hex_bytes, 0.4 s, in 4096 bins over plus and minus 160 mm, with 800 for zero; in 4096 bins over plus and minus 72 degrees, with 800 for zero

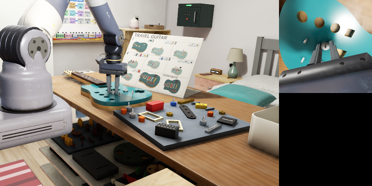R -102 301 1136, 0 100 0, -95 0 30, 23. Base. Camera 354, 1 26 97, 100 -4 0

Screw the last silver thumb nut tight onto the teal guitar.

800800800800800800A81800800800
